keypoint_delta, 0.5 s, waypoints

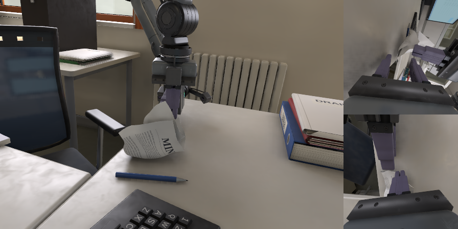R 17 216 570, 2 100 1, 100 -2 -5, 1. L -1 246 619, -25 31 -92, -8 -95 -30, 51. Base. Camera 291, 3 36 93, 100 -7 0

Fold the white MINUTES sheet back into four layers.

R501498500504499500495499500 L499499499500501501502501500 B500500500
